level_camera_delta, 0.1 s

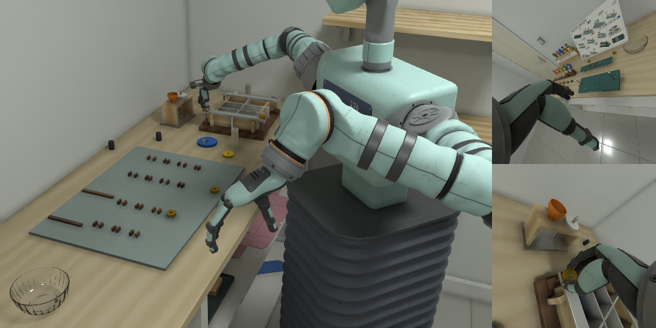R -136 741 1798, 0 100 0, -28 0 96, 19, tips 12 25 104, 20 57 105, 5 57 105. L 4 466 639, 0 100 0, 91 0 42, 81, tips 13 10 103, 18 -89 104, 3 -90 105. Base. Camera 828, 1 48 88, 100 -2 0

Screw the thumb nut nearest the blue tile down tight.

R500500500500501500485t503520493i499489497m500488496 L500500500500500500500 B500500500
